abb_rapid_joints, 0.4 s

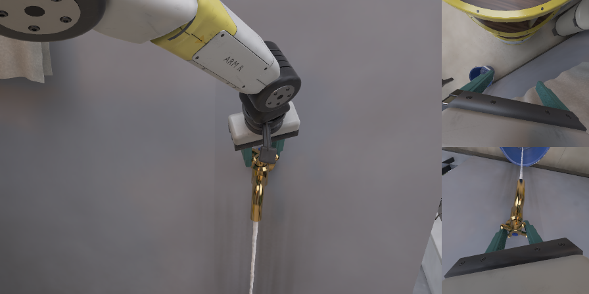R joints 26 82 37 56 -21 30 -78, 848 -142 711, 40 43 -81, -88 43 -20, 44. L joints -9 13 0 136 -16 34 23, 418 118 939, 0 0 -100, 0 100 0, 110. Camera 346 -688 1127, 52 71 -48, 81 -59 1
T_ROB_R: MoveAbsJ [26.4,81.8,36.9,55.7,-21.0,30.2,-77.9], vmax, fine, tool0;
T_ROB_R: g_MoveTo 44.0;
T_ROB_L: MoveAbsJ [-9.1,12.5,-0.1,135.7,-16.2,34.2,22.7], vmax, fine, tool0;
T_ROB_L: g_MoveTo 110.0;

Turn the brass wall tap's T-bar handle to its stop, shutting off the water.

T_ROB_R: MoveAbsJ [20.9,75.0,23.9,67.4,-16.7,12.2,-57.1], vmax, fine, tool0;
T_ROB_R: g_MoveTo 34.3;
